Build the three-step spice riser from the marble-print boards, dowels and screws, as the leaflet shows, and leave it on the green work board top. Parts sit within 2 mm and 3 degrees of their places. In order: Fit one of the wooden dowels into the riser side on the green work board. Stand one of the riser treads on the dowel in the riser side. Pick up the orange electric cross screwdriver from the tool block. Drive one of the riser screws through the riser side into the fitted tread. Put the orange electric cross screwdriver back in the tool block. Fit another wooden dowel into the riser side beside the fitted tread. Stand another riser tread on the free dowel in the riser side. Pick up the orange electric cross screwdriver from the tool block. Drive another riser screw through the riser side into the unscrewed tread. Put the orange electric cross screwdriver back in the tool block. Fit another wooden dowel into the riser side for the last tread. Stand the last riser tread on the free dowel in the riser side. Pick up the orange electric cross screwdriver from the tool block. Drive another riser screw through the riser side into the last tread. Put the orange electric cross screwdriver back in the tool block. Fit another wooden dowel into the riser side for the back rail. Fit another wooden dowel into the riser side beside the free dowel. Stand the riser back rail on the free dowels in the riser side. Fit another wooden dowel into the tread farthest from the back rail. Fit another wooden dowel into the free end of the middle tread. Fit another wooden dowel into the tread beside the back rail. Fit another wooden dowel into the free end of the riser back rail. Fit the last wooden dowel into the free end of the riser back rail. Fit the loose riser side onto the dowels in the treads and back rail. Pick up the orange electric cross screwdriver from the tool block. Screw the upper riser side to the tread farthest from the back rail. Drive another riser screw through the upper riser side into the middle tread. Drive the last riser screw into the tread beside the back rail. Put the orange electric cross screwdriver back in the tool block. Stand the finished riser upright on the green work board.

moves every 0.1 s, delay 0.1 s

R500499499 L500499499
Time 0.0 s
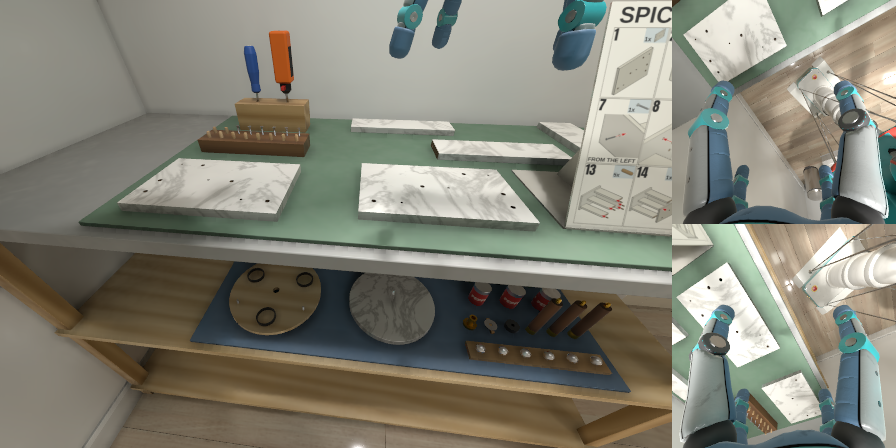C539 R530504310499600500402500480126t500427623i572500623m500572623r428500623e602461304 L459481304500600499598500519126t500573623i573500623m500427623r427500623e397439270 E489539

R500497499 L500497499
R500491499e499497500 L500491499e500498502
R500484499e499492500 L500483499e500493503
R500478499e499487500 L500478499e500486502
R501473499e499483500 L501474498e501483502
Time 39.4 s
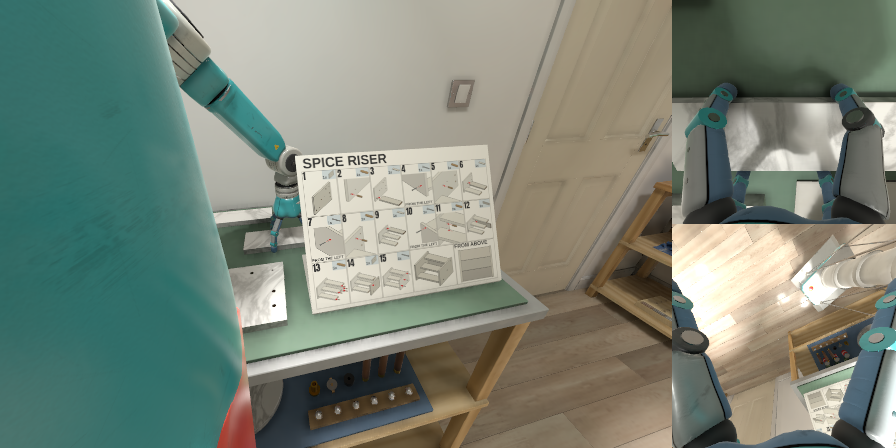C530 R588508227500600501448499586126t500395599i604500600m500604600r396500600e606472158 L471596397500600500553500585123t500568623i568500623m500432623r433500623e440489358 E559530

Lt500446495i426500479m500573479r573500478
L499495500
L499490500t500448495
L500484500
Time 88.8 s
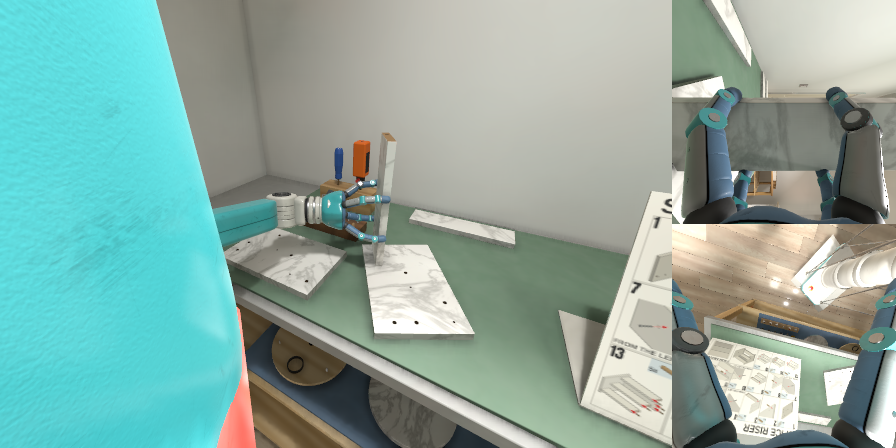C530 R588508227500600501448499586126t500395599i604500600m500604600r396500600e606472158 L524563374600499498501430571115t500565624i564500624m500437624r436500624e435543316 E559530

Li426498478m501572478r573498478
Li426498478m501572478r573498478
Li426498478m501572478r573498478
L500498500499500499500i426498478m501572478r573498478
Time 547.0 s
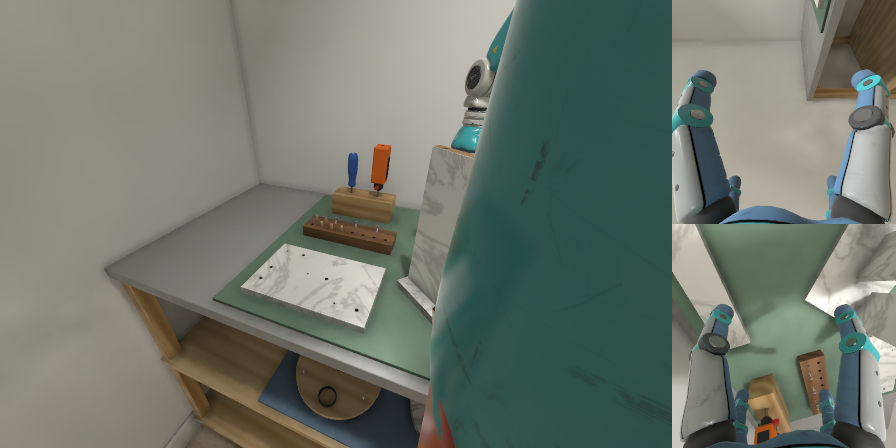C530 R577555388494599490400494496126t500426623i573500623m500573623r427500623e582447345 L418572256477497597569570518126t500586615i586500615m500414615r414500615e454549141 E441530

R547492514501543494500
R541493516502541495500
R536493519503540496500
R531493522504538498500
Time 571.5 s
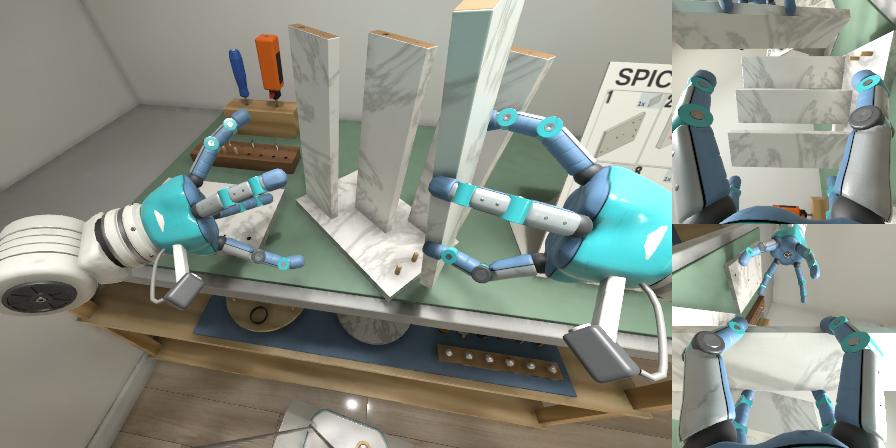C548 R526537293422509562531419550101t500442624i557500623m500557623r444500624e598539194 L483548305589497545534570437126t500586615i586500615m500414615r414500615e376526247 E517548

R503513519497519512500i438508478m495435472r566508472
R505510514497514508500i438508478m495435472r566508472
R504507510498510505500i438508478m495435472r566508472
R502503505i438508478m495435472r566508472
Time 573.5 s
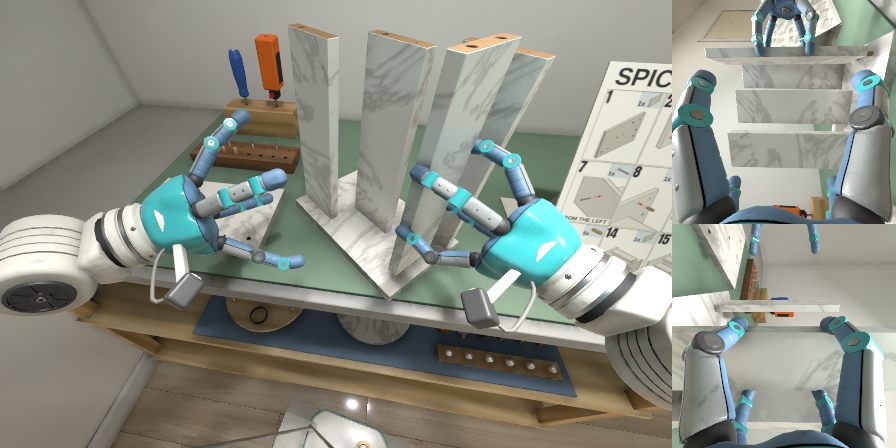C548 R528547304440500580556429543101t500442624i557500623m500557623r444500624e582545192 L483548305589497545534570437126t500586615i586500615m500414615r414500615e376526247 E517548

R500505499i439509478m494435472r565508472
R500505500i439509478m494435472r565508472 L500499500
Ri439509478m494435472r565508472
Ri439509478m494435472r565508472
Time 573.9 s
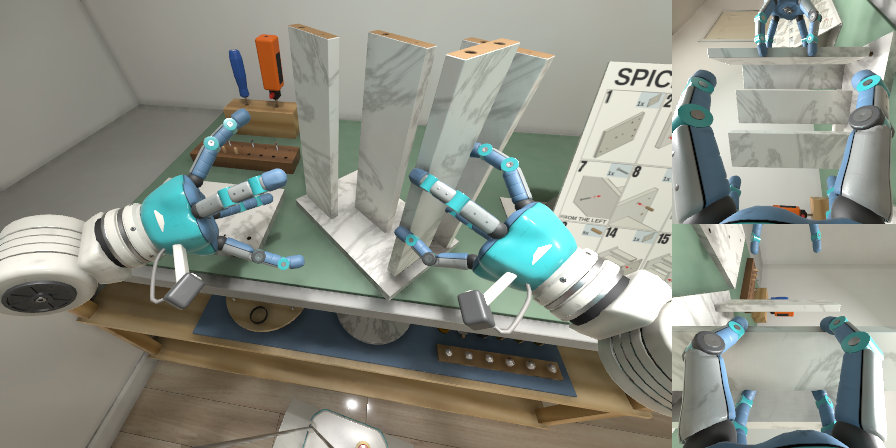C548 R528548304440499580557429542101t500442624i557500623m500557623r444500623e581545192 L483547305589497545534570437126t500586615i586500615m500414615r414500615e376526248 E517548

Ri439509478m494435472r565508472
Ri439509478m494435472r565508472
Ri439509478m494435472r565508472
R500507500i439509478m494435472r565508472
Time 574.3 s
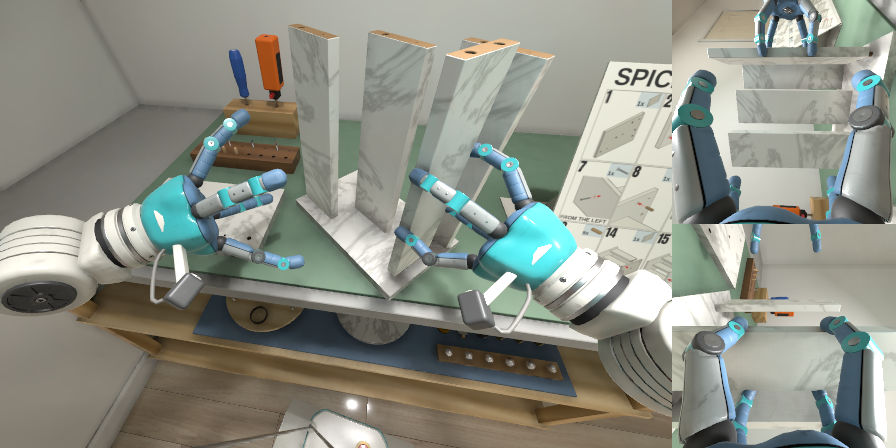C548 R528548304440499580557429542101t500442624i557500623m500557623r444500623e581545192 L483548305589497545534570437126t500586615i586500615m500414615r414500615e376526248 E517548

R500510500i439509478m494435472r565509472
R500513499i439509478m494435472r565509472
R500515499t500548489i433500472m500434472r566500473
R500515500
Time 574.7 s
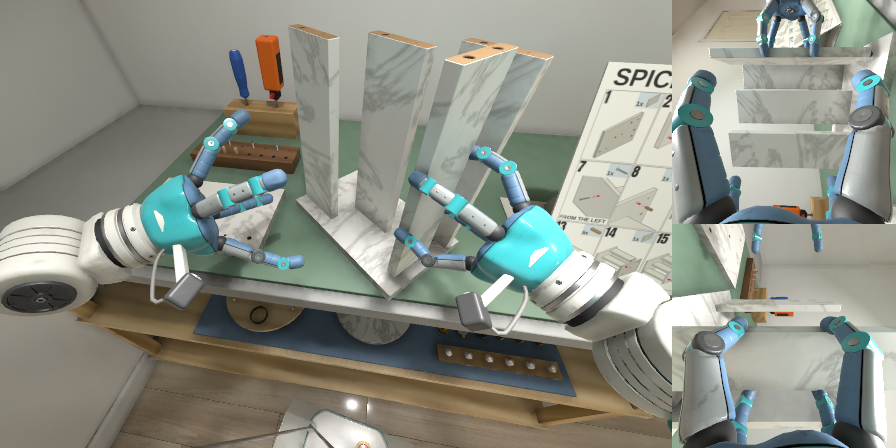C548 R528549304440499580557429541101t500442624i557500623m500557623r444500623e580545192 L483547305589497545534570437126t500586615i586500615m500414615r414500615e376526248 E517548

hold
R500514500
hold
hold
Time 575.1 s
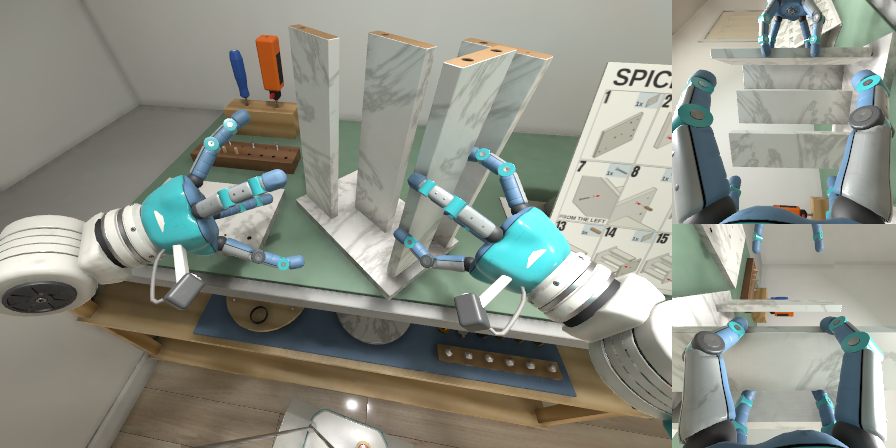C548 R528549304440498580557429541101t500443624i557500623m500557623r444500623e580546192 L483548305589497545534570437126t500586615i586500615m500414615r414500615e376526248 E517548

R500516500
R500520500
R500520500
R500519500
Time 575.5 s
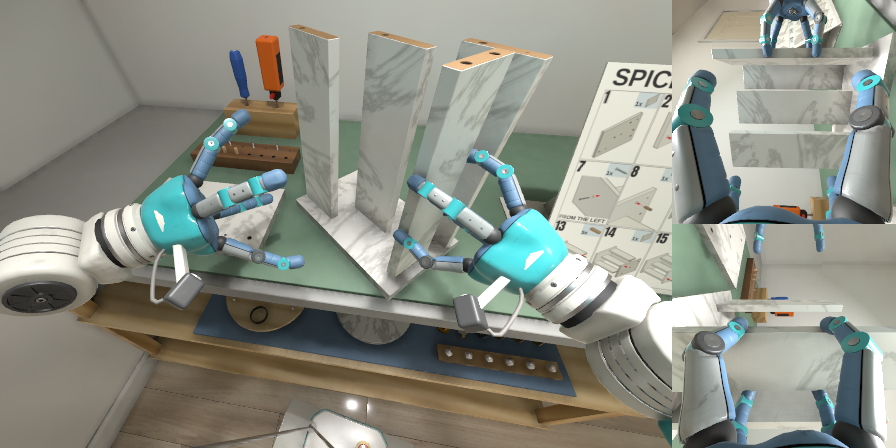C548 R528550305440498580557429541101t500443624i557500623m500557623r444500623e579546192 L483547305589497545534570437126t500586615i586500615m500414615r414500615e376526248 E517548

hold
hold
R500519500
R500520500
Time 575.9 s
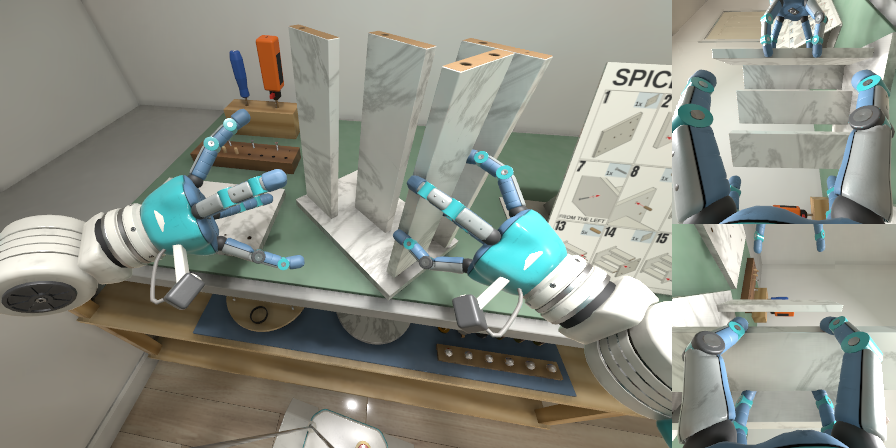C548 R528550305440498580557429541101t500443624i557500623m500557623r444500623e578546192 L483547305589497545534570437126t500586615i586500615m500414615r414500615e376526248 E517548

hold
hold
L501494505503500504500t500496503i496500503m500505504r505500504
L501486508507500509500i495500503m500506504r506500504
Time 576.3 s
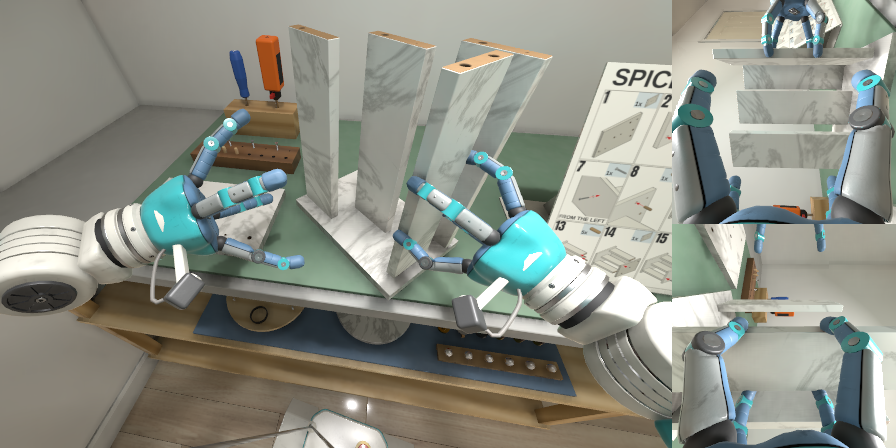C548 R528550305440498580557429541101t500443624i557500623m500557623r444500623e578546192 L483547306589498545533570437126t500586615i586500615m500414615r414500615e376526248 E517548

L502474512513501517500t500496503i495500503m500507504r507500504
L504464516519502523500t500496503i495500503m500508504r508500504
L505457519523504527500t500496503m500506504
L505454521525505529500t500495503i497500503r504500503
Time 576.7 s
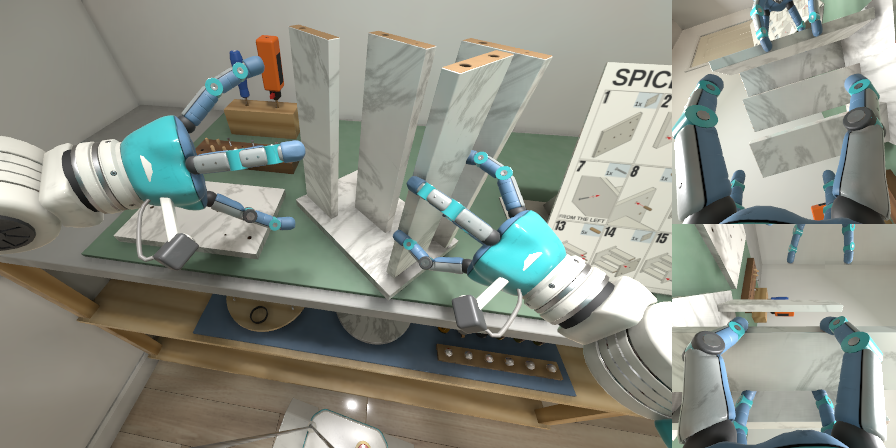C548 R528550305440498580557429541101t500443624i557500623m500557623r444500623e578546192 L484535310589512544510589456126t500581619i580500618m500422620r422500620e374523252 E517548

L505451522525507530500t500495502i497500502m500505502r503500502
L505452521525510530500t500495502i496500502m500508501r504500502
L506458520524512530500t500497502i493500503m500507501r506500502
L507466519522513529500t500498502i495500503m500506501r505500501e510439553
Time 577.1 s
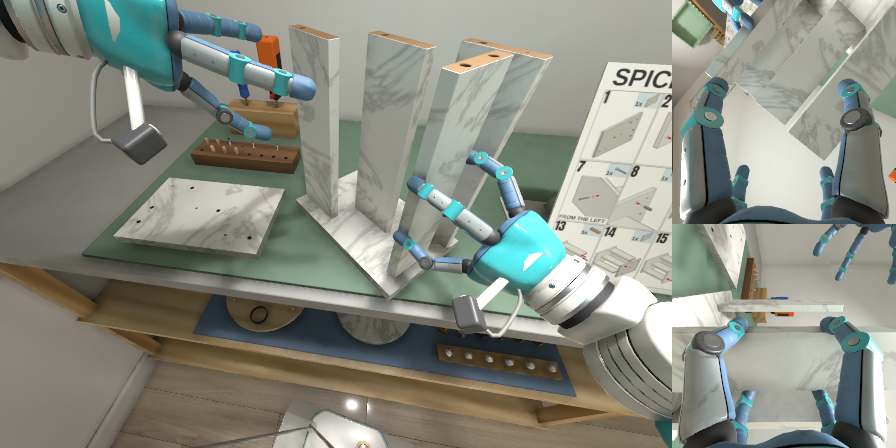C548 R528550305440498580557429541101t500443624i557500623m500557623r444500623e578546192 L486515317584534541465593495126t500575622i577500621m500430623r426500622e371504278 E517548

L510476517521515528500t500498501m500506500r506500500e517451542
L512486515521518528500t500496501i495500501r505500500
L514493514521520528500t500495500i495500500m500504500r505500500
L515496513520522528500t500495500i495500500m500505500r505500500
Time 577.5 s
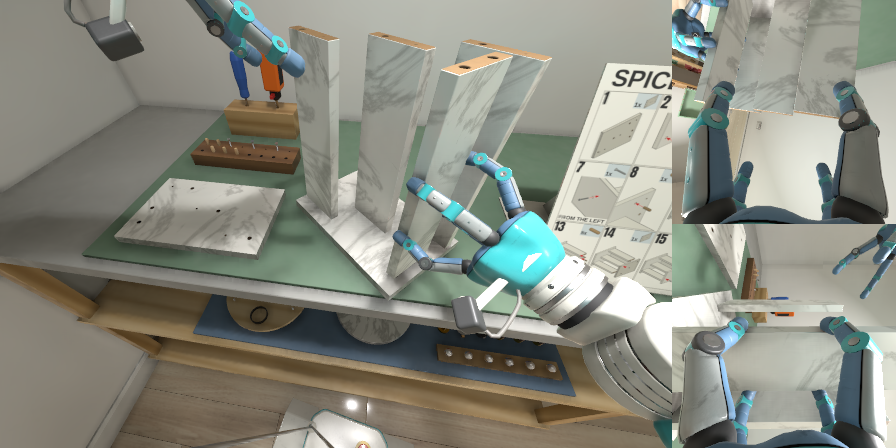C548 R528550305440498580557429541101t500443624i557500623m500557623r444500623e578546192 L490508323574555537434566534122t500571623i571500623m500436623r433500623e377481298 E517548

L515497513518524527500t500496500i496500500m500505500r505500500
L515498514517525526500t500496500i495500500m500505500r504500500
L516499514517528527500t500496500i495500500m500505500r504500500
L516499513515531527500t500496500i496500500m500505500r504500500
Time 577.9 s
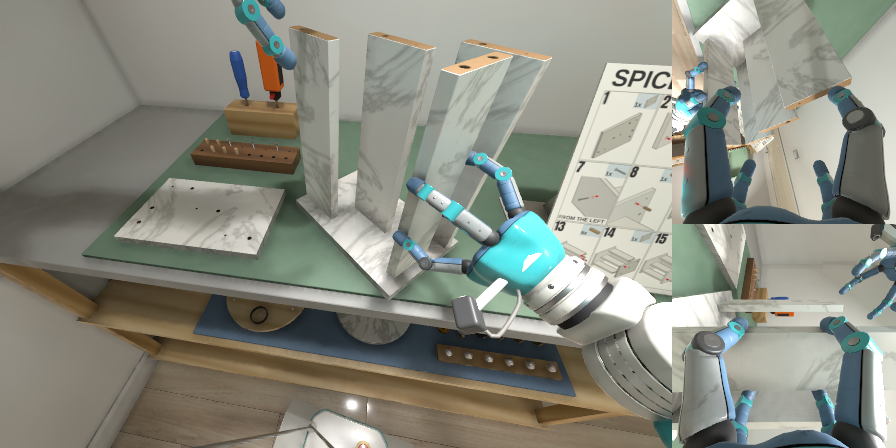C548 R528550305440498580557429541101t500443624i557500623m500557623r444500623e578546192 L496507328561574530435524572111t500566623i565500623m500441623r439500623e390468310 E517548

L516498513513532525500t500496500i496500500m500505500r505500500
L515499512511532524500t500496500i496500500m500505500r505500500
L516500509509533523500t500496500i496500500m500505500r505500500
L519500505508533521500t500496500i496500500m500505500r505500500
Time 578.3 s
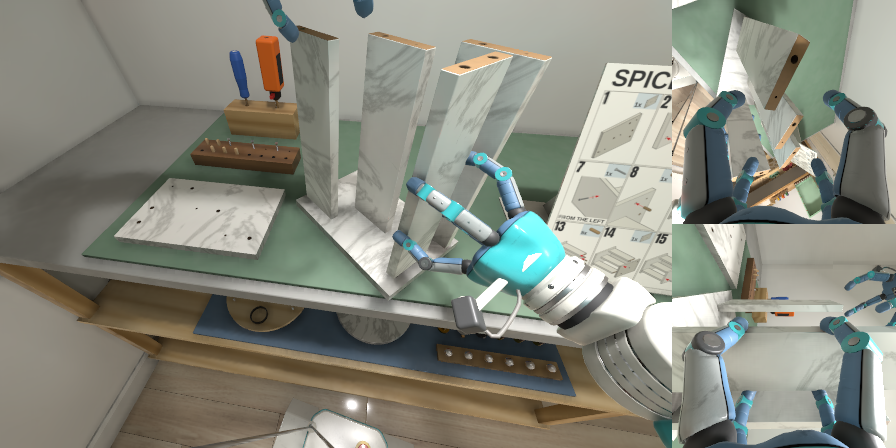C548 R528550305440498580557429541101t500443624i557500623m500557623r444500623e578546192 L502507331542588520475490596100t500560623i560500623m500447623r444500623e406459317 E517548

L522499498506534520500t500496500i496500500m500505500r505500500
L525499492504535519500t500496500i496500500m500505500r505500500
L527500488502535518500t500496500i496500500m500505500r505500500
L527501485500536517500t500496500i495500500m500505500r505500500
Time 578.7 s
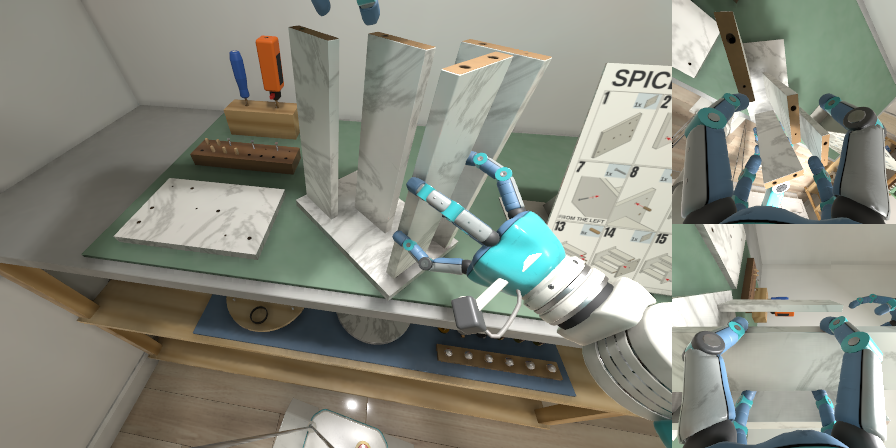C548 R528550305440498580557429541101t500443624i557500623m500557623r444500623e578546192 L512507329523597511529483594090t500556623i555500623m500453623r450500623e425454321 E517548

L527500481498534515500t500496500i495500500m500505500r505500500
L526500477498529513500t500496500i495500500m500505500r505500500
L522500470498522510500t500496500i495500500m500505500r505500500
L518500466498515506500t500496500i495500500m500505500r505500500
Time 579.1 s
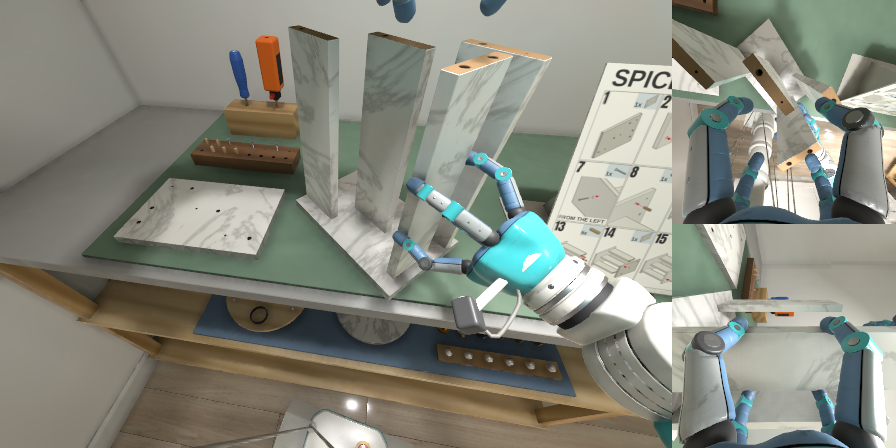C548 R528550305440498580557429541101t500443624i557500623m500557623r444500623e578546192 L522507318505600502571495570080t500551623i550500623m500458623r455500623e446453320 E517548

L512500473498508503500t500496500i495500500m500505500r505500500
L507500482499504501500t500496500i495500500m500505500r505500500
L504500492t500496500i495500500m500505500r505500500
Lt500495500i495500500m500505500r505500500
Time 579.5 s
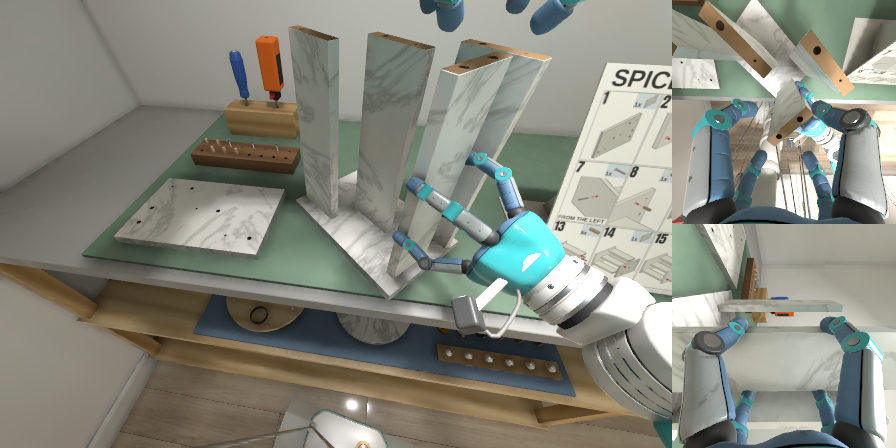C548 R528550305440498580557429541101t500443624i557500623m500557623r444500623e578546192 L527507307500600500579500561070t500546623i545500623m500463623r460500623e455452317 E517548

Lt500495500i495500500m500505500r505500500
Lt500495500i495500500m500505500r505500500
Lt500495500i495500500m500505500r505500500
Lt500495500i495500500m500505500r505500500
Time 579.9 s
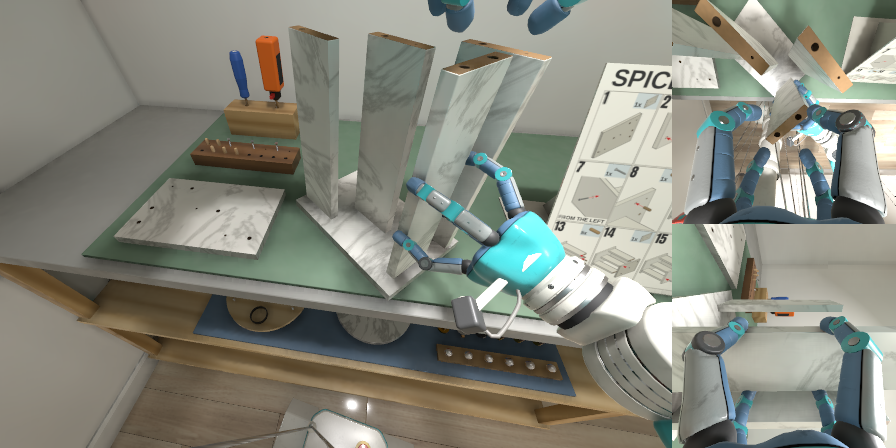C548 R528550305440498580557429541101t500443624i557500623m500557623r444500623e578546192 L527507306501600500579499561058t500540623i539500623m500469623r466500623e455452317 E517548

Lt500495500i495500500m500505500r505500500
Lt500494500i495500500m500505500r505500500
Lt500494500i495500500m500505500r505500500
Lt500494500i495500500m500505500r505500500
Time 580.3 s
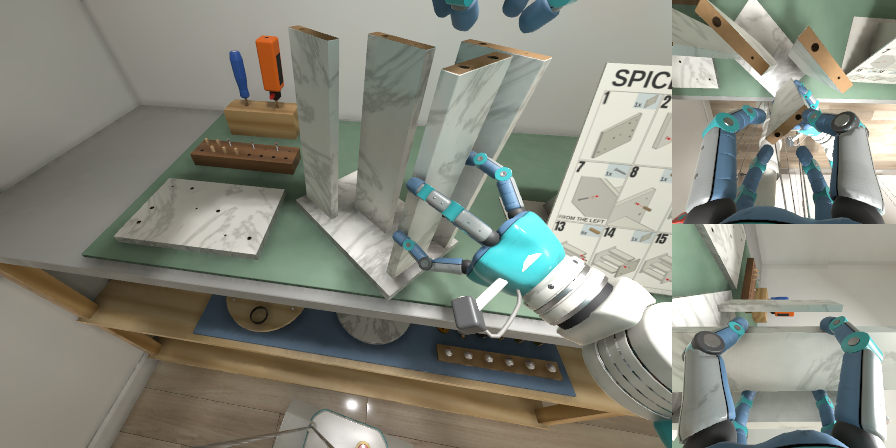C548 R528550305440498580557429541101t500443624i557500623m500557623r444500623e578546192 L527507306501600500579499561047t500534623i534500623m500474623r471500623e455452317 E517548

Lt500494500i495500500m500505500r505500500
L500501505t500494500i495500500m500505500r505500500
L501501506t500494500i495500500m500505500r505500500
Lt500494500i495500500m500505500r505500500
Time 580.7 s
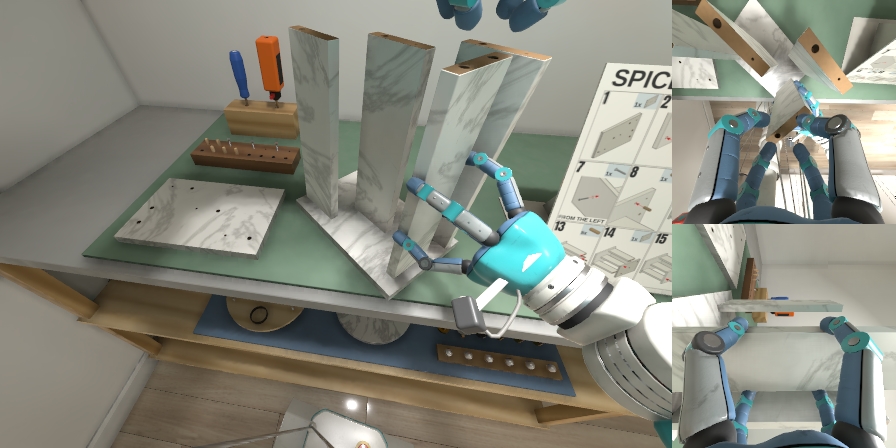C548 R528550305440498580557429541101t500443624i557500623m500557623r444500623e578546192 L527507307501600500579499561034t500527623i528500623m500480623r477500623e455453317 E517548

Lt500494500i495500500m500505500r505500500
Lt500494500i494500500m500505500r506500500
Lt500494500i494500500m500506500r506500500
Lt500494500i494500500m500506500r506500500
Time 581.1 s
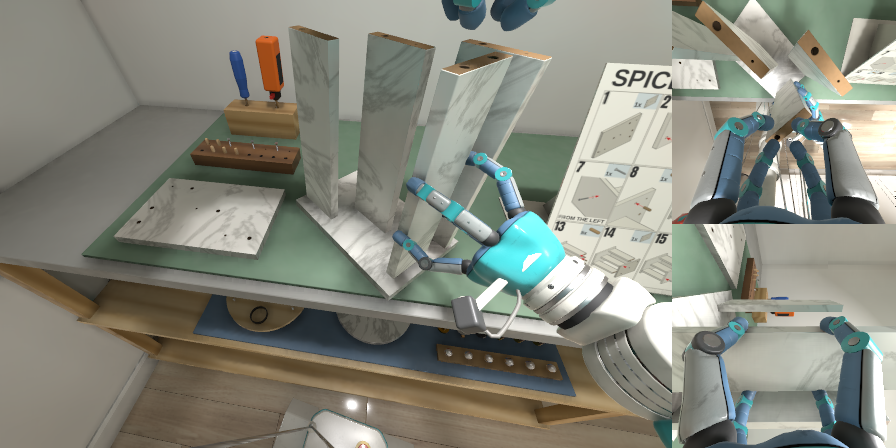C548 R528550305440498580557429541101t500443624i557500623m500557623r444500623e578546192 L527508307501600500579499561021t500519624i523500623m500485623r482500624e455453317 E517548

Lt500494500i494500500m500506500r506500500
L500501502t500494500i494500500m500506500r506500500
L500503502t500494500i494500500m500506500r506500500
L501505501t500494499i494500499m500506499r506500499
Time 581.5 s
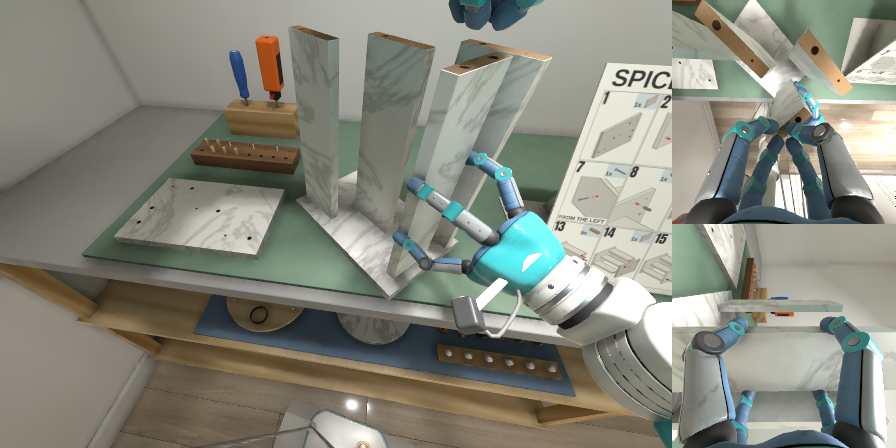C548 R528550305440498580557429541101t500443624i557500623m500557623r444500623e578546192 L527508307501600500579499561008t500512624i516500624m500491624r489500624e455453317 E517548

L501506499499500501500t500494499i494500499m500505499r507500499
L502507499t500494500i494500500r507500499
L502508499i495500500r506500499
L501509499t500496500i495500500
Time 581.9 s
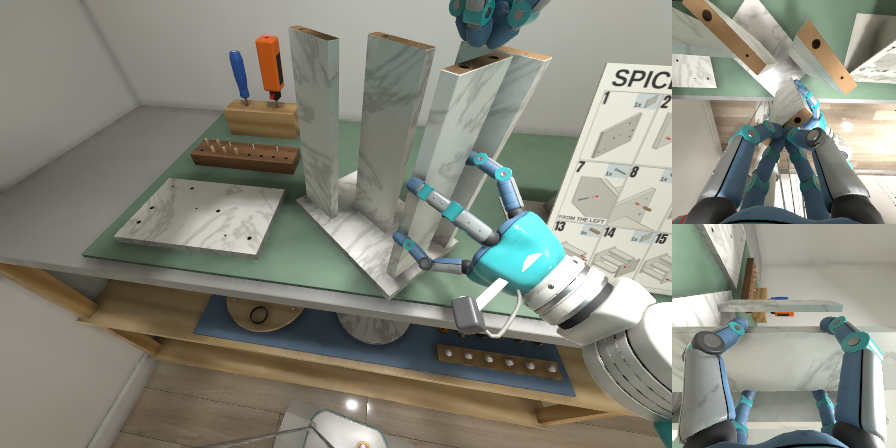C548 R528550305440498580557429541101t500443624i557500623m500557623r444500623e578546192 L528510306500600500579500561000t500507624i510500624m500494624r492500625e456454317 E517548

L501509499t500496499i493500499
L501509501t500496498i496500498m500505498r507500497
L501509501t500491495i489500494m500513493r515500492e501503500
L501512502i489500493r515500493e501504500
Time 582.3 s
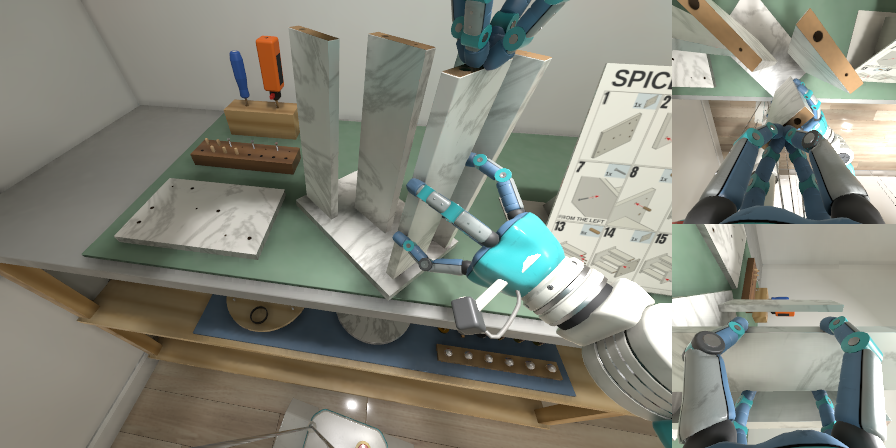C548 R528551305440498580557429541101t500443624i557500623m500557623r444500623e578546192 L528513305500600500579500561000t500506625i509500625m500494624r492500625e457456317 E517548

L501514502t500490495i488500493m500513493r516500492e501505500
L500514502t500490494i487500492m500514492r518500491
L500514502t500489494i486500492m500516491r519500490
Lt500488493i485500491m500517490r520500489
Lt500487492i484500490m500518489r521500488
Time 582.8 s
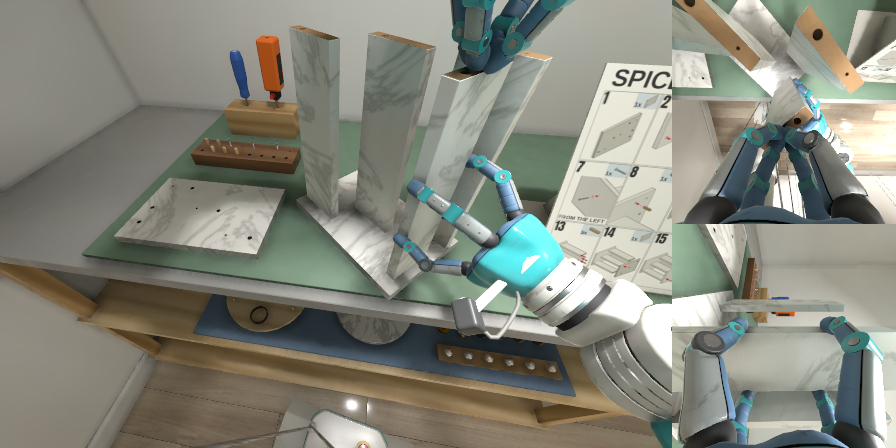C548 R528551305440498580557429541101t500443624i557500623m500557623r444500623e578546192 L528514305501600500579500561000t500505624i508500623m500495624r492500625e457455317 E517548

Lt500486492i483500490m500519488r523500487
L500514503t500486491i482500488m500521486r524500485
Lt500485491i480500488m500522486r525500485
R500516500 L500515503t500484490i479500486m500523484r526500483
R500517500 L500516502t500484489i478500485m500524483r528500482
R500518500 L500517503t500483488i477500484m500525482r529500480
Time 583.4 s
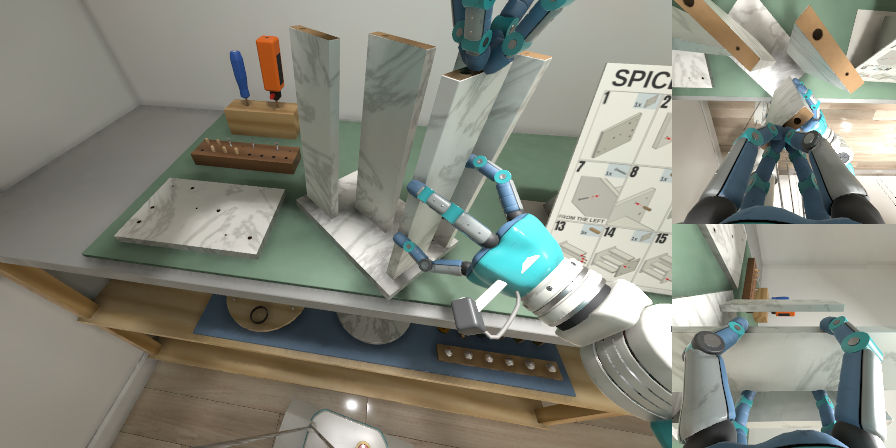C548 R528551305440498580557429541101t500443624i557500623m500557623r444500623e577546192 L528514305501600500579500561000t500504624i507500623m500495624r492500625e457455317 E517548

R500518500 L500518503t500482488i476500483m500526481r530500479
R500518500 L500519503t500481487i475500482m500527480r531500478
R500519500 L500519503i474500481m500528479r532500477
Lt500483489i478500485m500525483r528500481
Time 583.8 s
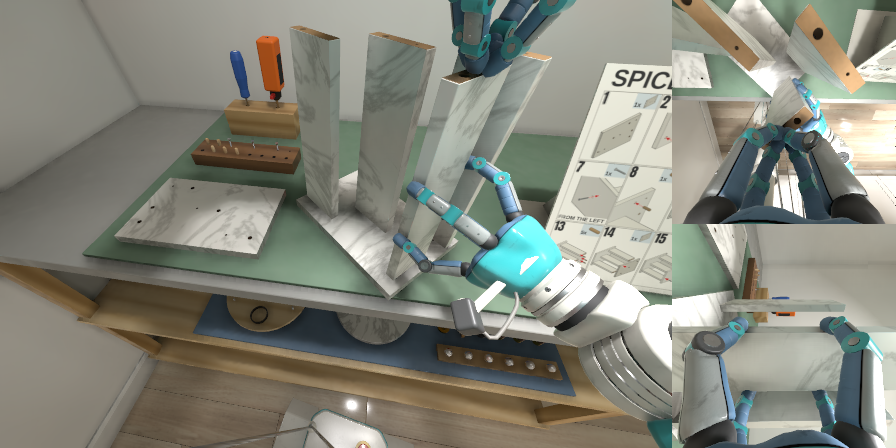C548 R528552305440498580557429541101t500443624i557500623m500557623r444500623e577546192 L528514305501600500579499561000t500504623i507500623m500495624r492500625e457456317 E517548

Lt500491494i488500492m500515491r518500490
Lt500496497i496500497m500507496r510500495
hold
hold
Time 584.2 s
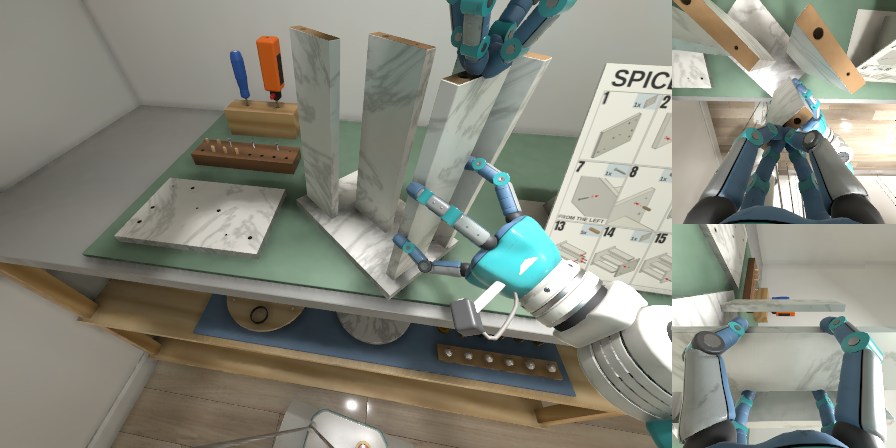C548 R528552305440498580557429541101t500443624i557500623m500557623r444500623e577546192 L528514305501600500579499561000t500505624i508500623m500495624r492500625e457456317 E517548

L500518503t500479486i473500480m500529478r532500476
R500519500 L500519503t500475481i468500472m500534470r538500468
Lt500475481i468500472m500535469r539500467
R500520500 L500520503t500476481i468500472m500536468r540500466
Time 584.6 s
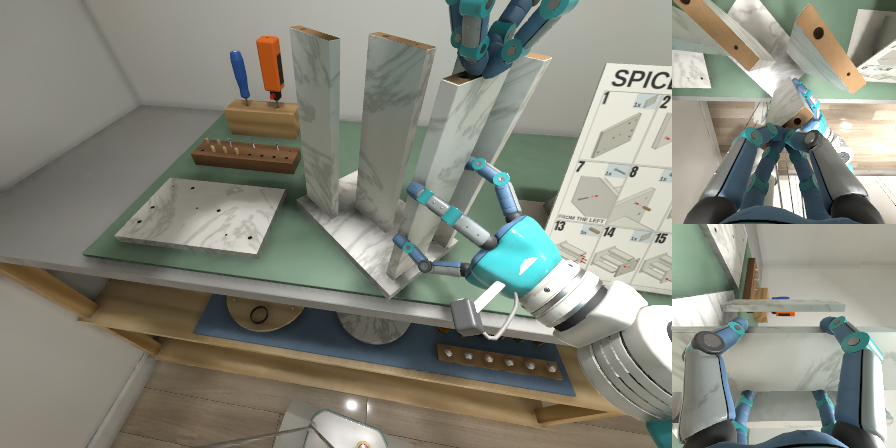C548 R528552305440498580557429541101t500443624i557500623m500557623r444500623e577546193 L528515305501600500579499561000t500503623i507500622m500494623r492500625e457456317 E517548

R500520500 Lt500475480i467500471m500535468r539500466
L499520504t500474479i466500469m500536466r540500464
R500520500 Lt500473478i465500468m500537465r540500462
Li464500467m500538464r541500461
